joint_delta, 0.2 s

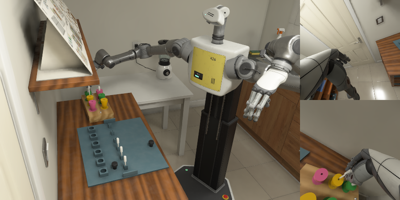R joints -12 71 9 103 46 -63 45, 491 -701 1067, 0 0 -100, 84 -54 0, 5, tips 17 41 134, 26 63 135, 6 60 134, -11 47 60. L joints 29 93 12 117 91 -93 36, 510 482 1426, 0 0 -100, -100 0 0, 104, tips 9 10 133, 25 -112 135, 7 -113 135, -11 -113 131. Torso joints 880. Base. Camera 1328 794 1901, -60 -63 -49, -73 68 2

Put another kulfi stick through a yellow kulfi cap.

R499499500501498500501495t498507497i498492497m500499500r500499501 B500500500
